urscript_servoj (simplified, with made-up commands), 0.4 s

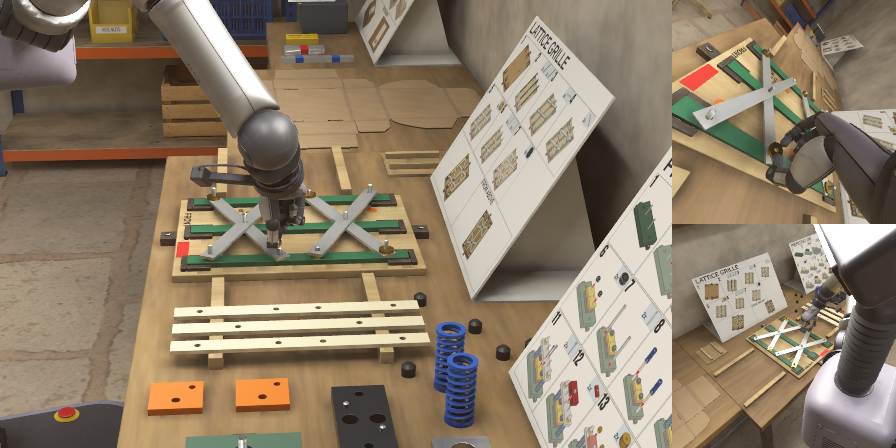R joints 156 54 -45 87 19 -59 -135, 318 -463 39, 0 0 -100, 50 86 0, 7, tips 14 25 91, 15 50 92, 6 38 53, -8 36 47. Torso joints 728. Base. Camera -46 -1701 628, 31 86 -40, 94 -33 1
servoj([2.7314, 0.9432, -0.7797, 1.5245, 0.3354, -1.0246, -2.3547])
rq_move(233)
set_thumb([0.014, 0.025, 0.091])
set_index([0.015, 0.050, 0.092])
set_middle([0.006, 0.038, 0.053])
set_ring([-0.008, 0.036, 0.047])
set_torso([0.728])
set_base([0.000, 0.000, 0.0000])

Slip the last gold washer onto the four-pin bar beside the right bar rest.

servoj([2.6999, 0.9620, -0.7427, 1.4962, 0.3241, -1.0203, -2.3510])
rq_move(255)
set_thumb([0.014, 0.031, 0.088])
set_index([0.016, 0.044, 0.088])
set_base([0.000, 0.000, -0.0001])
